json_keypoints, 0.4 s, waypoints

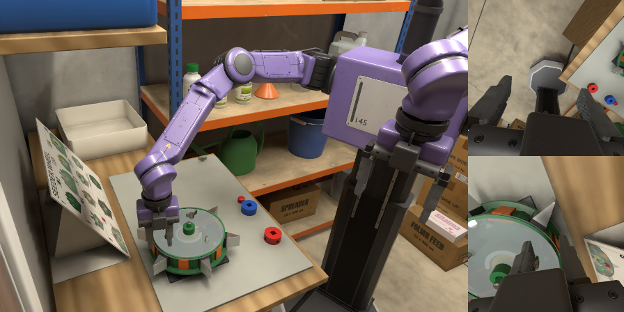R 627 -333 105, -1 0 -100, 80 -61 -1, 37. L 525 125 422, 0 0 -100, 0 -100 0, 94. Base. Camera 1067 184 770, -70 -49 -52, -61 79 7
{"right": {"points": [628.5, -332.3, 225.0, 604.8, -315.4, 105.2, 649.9, -349.7, 104.8]}, "left": {"points": [525.1, 125.0, 542.3, 525.2, 68.0, 422.3, 525.2, 182.0, 422.3]}, "base": [0.0, 0.0, 0.000]}

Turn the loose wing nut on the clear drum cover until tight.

{"right": {"points": [607.6, -376.0, 225.1, 583.4, -362.9, 105.0, 632.1, -390.7, 105.2]}, "left": {"points": [525.2, 124.3, 542.3, 525.2, 67.3, 422.3, 525.2, 181.3, 422.3]}, "base": [0.0, 0.0, 0.001]}
